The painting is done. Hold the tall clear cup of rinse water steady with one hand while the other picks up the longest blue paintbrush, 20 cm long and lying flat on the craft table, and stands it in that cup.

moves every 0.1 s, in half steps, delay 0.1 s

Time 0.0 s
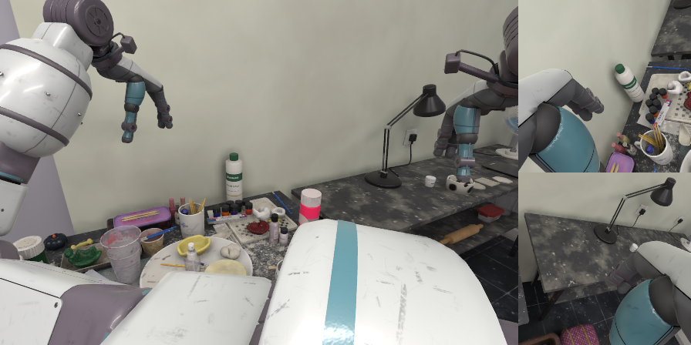C524 R596548388500600500531500595119t521486652i530630654m506630655e695510321 L431543423500600501469501405119t521514652i530370654m506370654e396571326

hold
Ri499500500m500498500
Ri497500500m500476498 L500500500
Ri494500500m501446482
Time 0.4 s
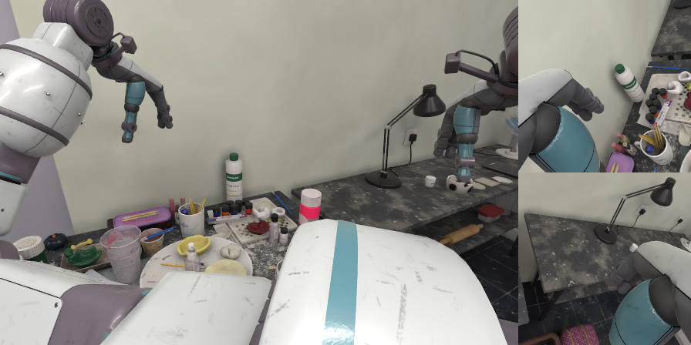C524 R596548388500600500531500595119t521486652i529630654m506629654e695510321 L431543423500600501469501405119t521514652i530370654m506370654e396571326

Ri493500499m502432454
Rm502449448
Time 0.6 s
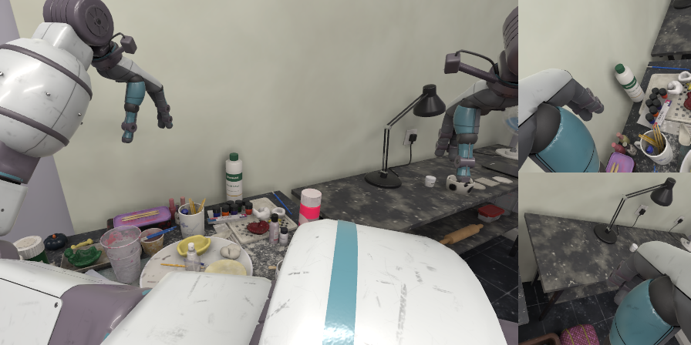C524 R596548388500600500531500595103t521486652i526629653m506591646e695510321 L431543423500600501469501405119t521514652i530370654m506370654e396571326

Rm502477461
hold
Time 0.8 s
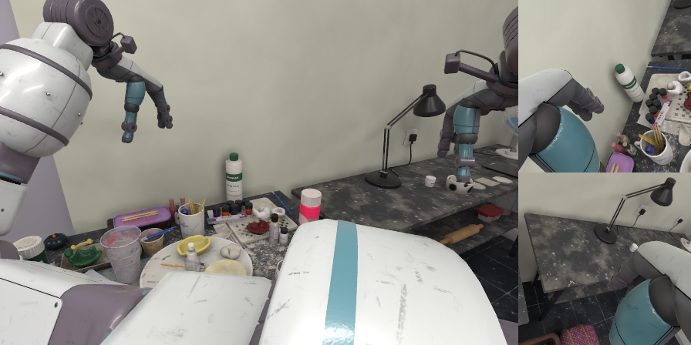C524 R596548388500600500531500595085t521486652i522626654m508557607e695510321 L431543423500600501469501405119t521514652i530370654m506370654e396571326

Rm501498492
Ri499499500m500500494
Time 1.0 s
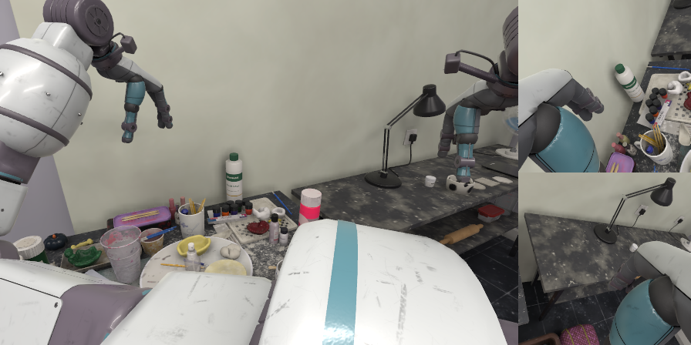C524 R596548388500600500531500595083t521486652i522625654m508555598e695510321 L431543423500600501469501405119t521514652i530370654m506370654e396571326

R500502504500504504500t500503501i499496500 L500502502500500498500
R499504510499508508500t500507501i499493500 L499506506498500496500
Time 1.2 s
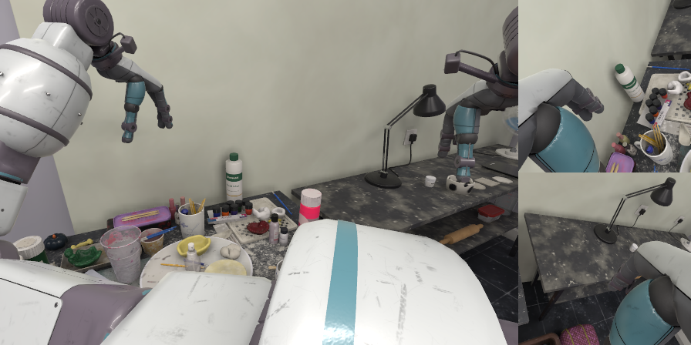C524 R596548388499600500532500595082t521486652i522623655m509554594e695510321 L431543423501600501469501405119t521514652i530370654m506370654e396571326

R498510522498516516500t500510501i500493499 L497512512497500492500
R497514534497524526500t500511501i500493499 L496518516495498489500
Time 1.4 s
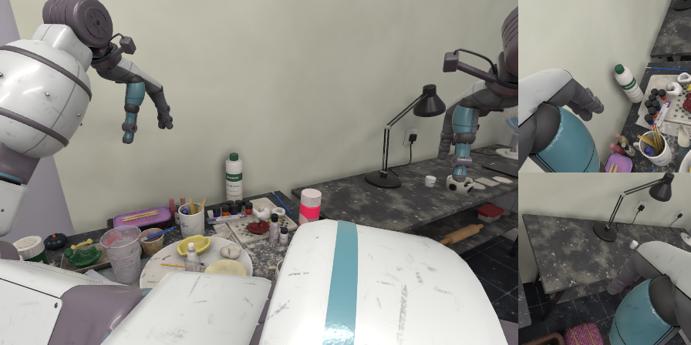C524 R596548389495600500535501594075t522491653i521618656m508555593e695511321 L431544424503600500469501405119t521514652i530370654m506370654e396571326

R493520544497532534500t500510500i500493499 L496522520495498485500
R491524551496540540500t500510500i500492500 L496526522494498481500
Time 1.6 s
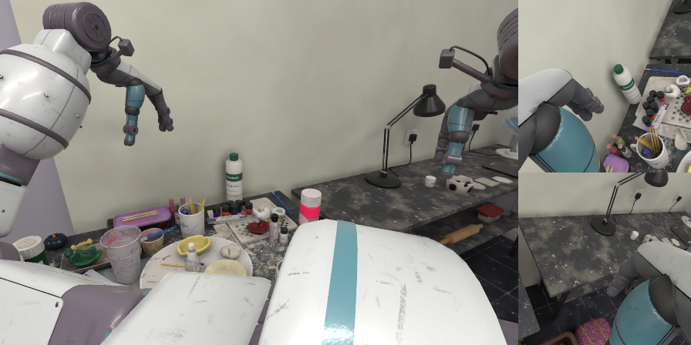C524 R595550393484599500544507589066t522498653i521613655m508555593e696514322 L431546426507600498470500405119t521514652i530370654m506370654e396572326

R488526553494544542500t500511500i500490497 L494530521492498479500
R488526553494544542500t500510499i501489491 L494530517492498479500
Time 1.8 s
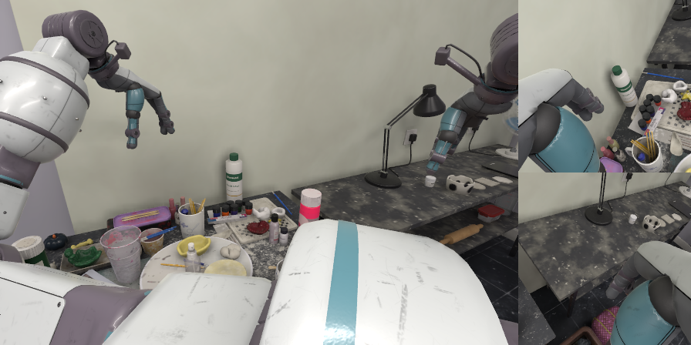C524 R593553399469595502556517581057t522504653i521608655m508555593e696519324 L430549428515599495470500404119t521514652i530370654m506370654e396573326

R488528553492546539500t500510494i502489486e496534518 L493530513492498479500
R487528551490546537500t501511487i503491483 L493530511492496481500
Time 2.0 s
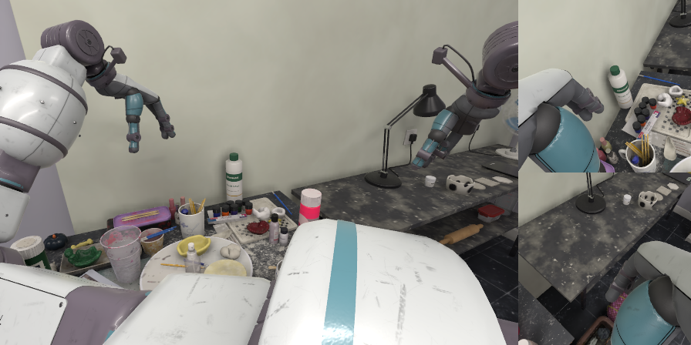C524 R592555405455589506566529570046t522510653i522599649m508555593e696523327 L430552430523597492471499404119t521514652i530370654m506370654e397574326

R483528549490546537500t502511483i502491489 L491530507492496481500
R483530549488548537500i502491495 L490530503490496481500
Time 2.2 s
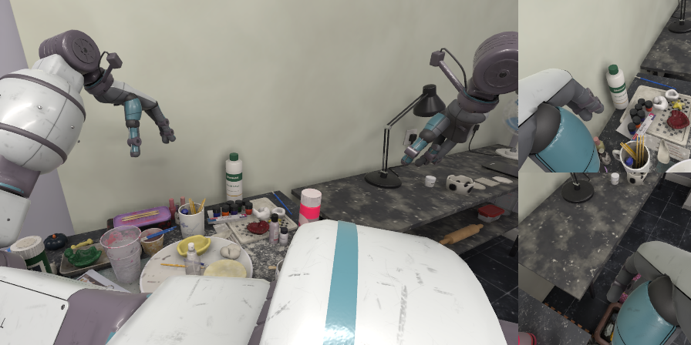C524 R590558411444582511572541556035t522518645i524593638m508555593e695527329 L430555431530595489472498404119t521514652i530370654m506370654e397576326

R483530549486548535500t501506491i500497499 L490532499490496481500
R479528548487548533500t500504496i500496500 L490532497490494483500
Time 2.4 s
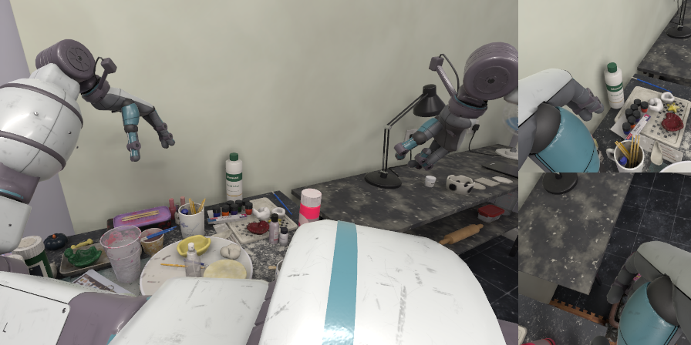C524 R588561417436575518574554540028t524523636i525588635m508555593e694531332 L429559431537592486473496404119t521514652i530370654m506370654e397578326

R477528548485550533500t500503498i500498500 L489532493490492483500
R477528548483550532500e475524528 L487532489490492483500
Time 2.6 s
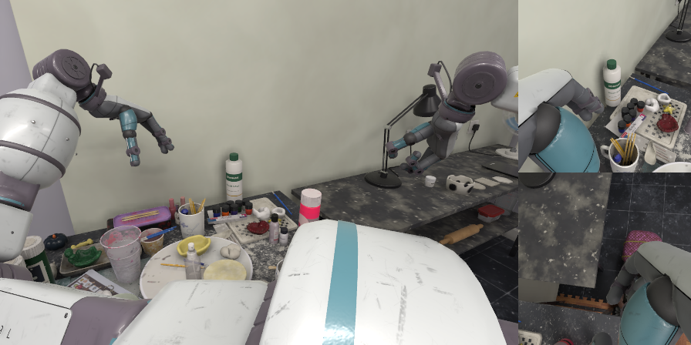C524 R585564422431567526572565524025t524526634i525587635m508555593e692535335 L428562430543589483475494403119t521514652i530370654m506370654e398582326

R475530546483550530500t500502500 L488532485490492485500
R473530543483550530500t500505500 L486532482489490487500
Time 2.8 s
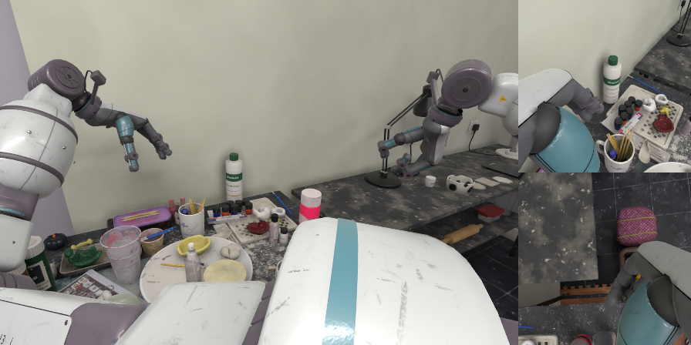C524 R582566428429561535566575505023t524527633i525585635m508555593e689538338 L427565429549585481478492403119t521514652i530370654m506370654e399586325

R473530543481550528500t500502499i500497499m500500499 L486534478489488489500
R473526545479550526500t500501500i500500499m500499500 L486528476491488489500
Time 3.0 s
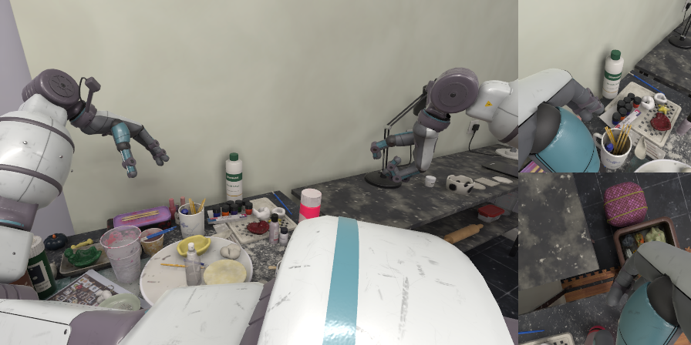C524 R580570433430555545557581488020t524529633i525585635m508555593e686541341 L425569427554582480481489402119t521514652i530370654m506370654e400590323

R471528545477550526500i500499500 L487528472491488491500
R469528543477552526500t500503499i500498499m500500499 L485526472493486493500
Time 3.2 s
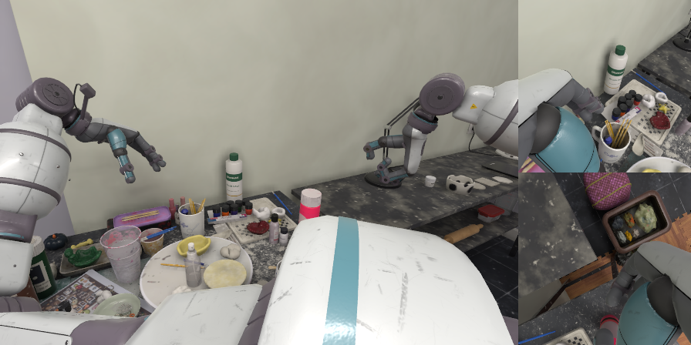C524 R577573439434553553545585471019t524529633i526584635m508554593e682544345 L424572424559579480486486402119t521514652i530370654m506370654e401595321

R467528543477552524500t500501500i500501500m500501500 L487524472495484493500
R467528543477552524500t500502500i500501500 L487524469494484495500e503536468
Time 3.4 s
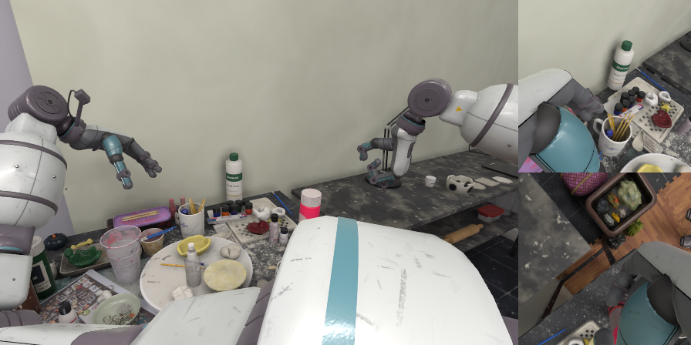C524 R574576444440552561529585456018t524531633i526583635m508554592e677547348 L423575421562577482491484402119t521514652i530370654m506370654e402600319

R465528543476552522500m500500501e455512530 L485524468494484497500e495522455
R465528543476550522500 L485520468496482498500e497522453
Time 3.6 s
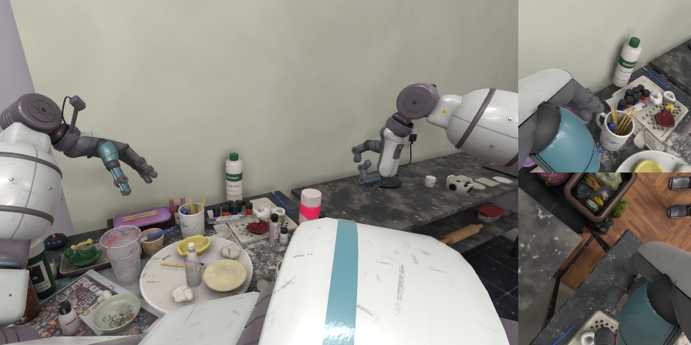C524 R570579449448552567512582445018t524531633i526584635m508555593e672550352 L421578418564575484497482402119t521514652i530370654m506370654e403604315

R463522542476550522500 L487518467498482498500e506530460
R466528541474552519500 L488520465498482500500
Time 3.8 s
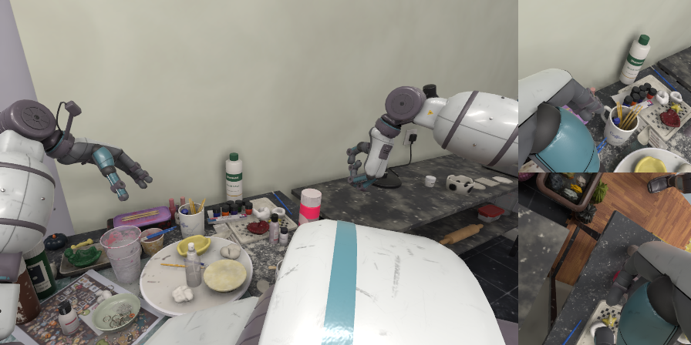C524 R567582454457555571494577437018t524532633i526585635m508555593e667550355 L420580414566575488504481402119t521514652i530370654m506370654e403606310

R463528542474552519500 L487518467498480500500
R461530542474552519500 L487518469498480500500e510528459
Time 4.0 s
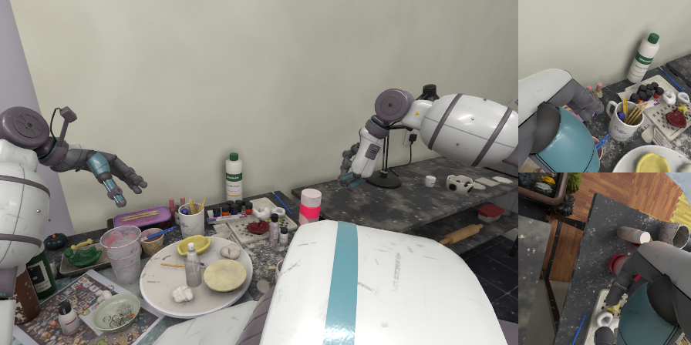C524 R563585459467560573475569432017t524532633i526585635m508555593e661552359 L418582411566574493511481403119t521514652i530370654m506370654e404611306

R462528540476552518500 L487516469500480502500e502516444
R462526540476552518500 L487516467502480502500e502514442
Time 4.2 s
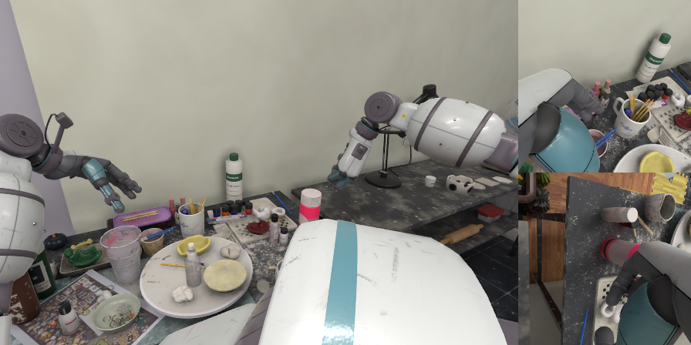C524 R560589464476565572456559432017t524532633i526585635m508555593e654554362 L417584408567574498519480404119t521514652i530370654m506370654e405614302

R462528538476552518500 L487514467502480502500
R464530540474552517500 L489514471502480504500
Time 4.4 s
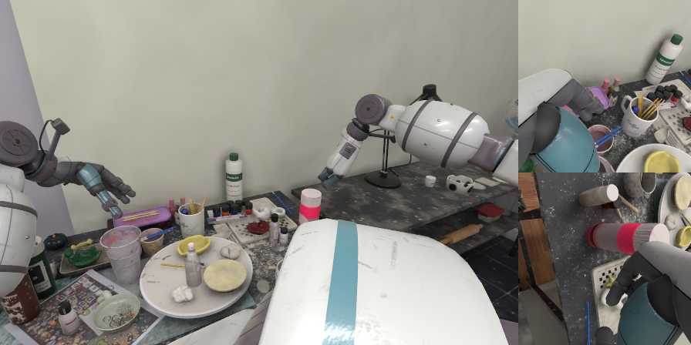C524 R556592468486571569440549437017t524532633i526585635m508555593e647555364 L416585404566575504527481405119t521514652i530370654m506370654e405616295

R464532540474552517500 L491514473504480504500
R462532538476552518500e440496514 L491512473504480502500
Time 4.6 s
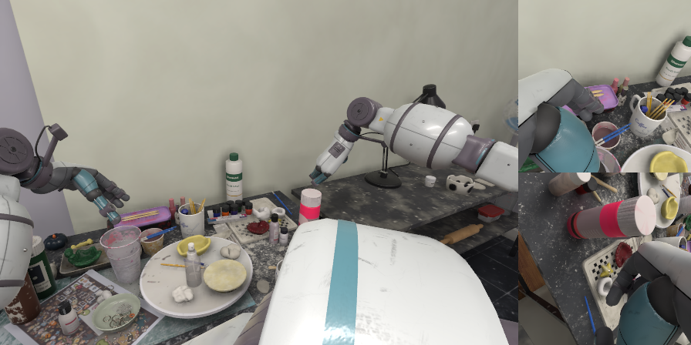C524 R552596472494577563425539446017t524532633i526585635m508555593e639556367 L414587401564576510535483408119t521514652i530370654m506370654e407619291

R462530534478554518500e449474511 L491510473504480502500
R464528535478554518500e445478510 L489510473504480504500
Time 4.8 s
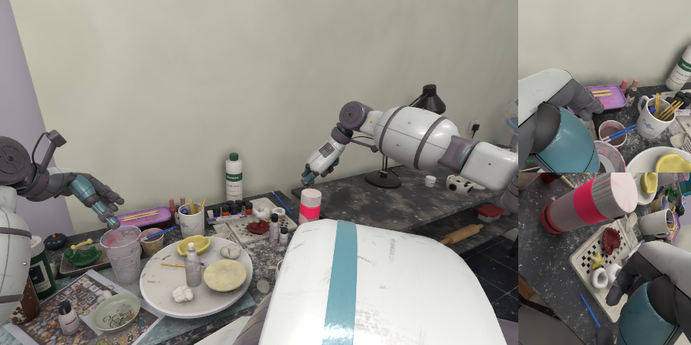C524 R548600476501583556413529459017t524532633i526585635m508555593e632556368 L413588399562576516542485411119t521514652i530370654m506370654e409623287

R466530535478552520500e443500508 L491510475506480505500
R464536533478552520500 L490510477506480505500
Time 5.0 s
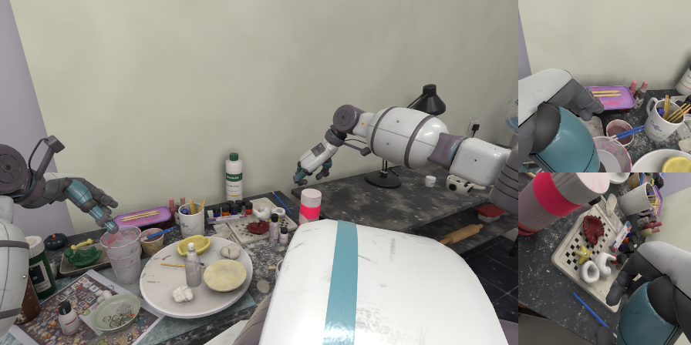C524 R545603479506588547405519476017t524532633i526585635m508555593e626553370 L411589396559577523549487414119t521514652i530370654m506370654e411626284

R467536529478552520500 L492510479506480505500
R467536525480552520500 L492508479506480505500
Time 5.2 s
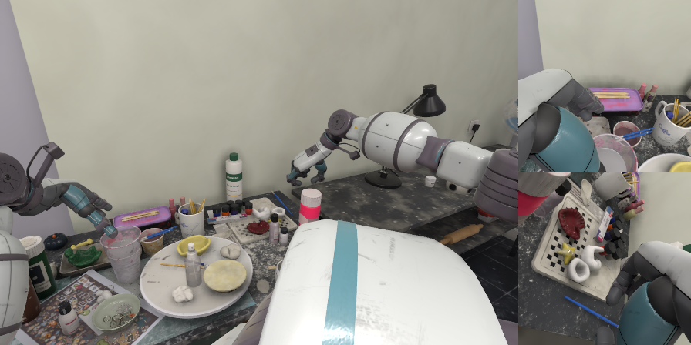C524 R541607482507592538401510494017t524532633i526585635m508555593e619555370 L410590394556578529556490418119t521514652i530370654m506370654e414629280

R472536521480554522500 L492508477508480505500
R472538519480552522500 L492508479508480505500
